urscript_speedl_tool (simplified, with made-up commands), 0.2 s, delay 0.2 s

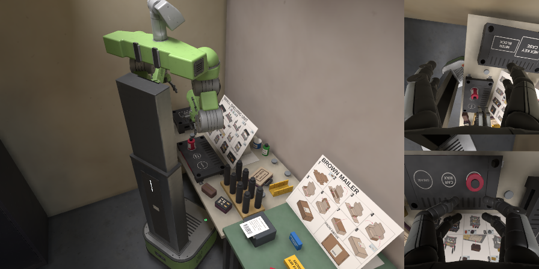R -70 1108 1454, 0 100 1, -42 -1 91, 42, tips 19 -30 146, 18 28 146, -18 28 146, -18 -28 146. L -283 972 1708, 0 100 0, 88 0 48, 126, tips 18 74 147, 18 -74 147, -18 -74 147, -18 74 147. Base. Camera 2022, -2 62 78, 100 3 0

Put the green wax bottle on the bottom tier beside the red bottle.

right: speedl(in_tool([-0.192, -0.063, -0.121, -0.03, 0.03, -0.17]), a=5)
right: rq_move(162)
right: set_thumb([0.000, -0.010, 0.006])
right: set_index([0.000, 0.023, 0.007])
right: set_middle([0.000, 0.018, 0.005])
right: set_ring([0.000, -0.018, 0.005])
left: speedl(in_tool([0.000, 0.002, 0.000, 0.00, 0.00, 0.00]), a=5)
left: rq_move(0)
left: set_thumb([0.000, 0.000, 0.000])
left: set_index([0.000, 0.000, 0.000])
left: set_middle([0.000, 0.000, 0.000])
left: set_ring([0.000, 0.000, 0.000])
set_base([0.000, 0.000, 0.00])
